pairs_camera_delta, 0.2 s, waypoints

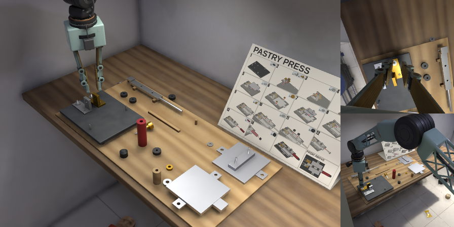R -282 -105 1401, 0 80 60, 93 -22 29, 28. Base. Camera 844, 0 -80 -60

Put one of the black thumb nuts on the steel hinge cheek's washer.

position x=+24 y=-5 z=+7 rotation rx=-0.3 ry=+14.1 rz=+11.0 grip=+10 | base forward=+0 left=+0 turn_left=+0.0
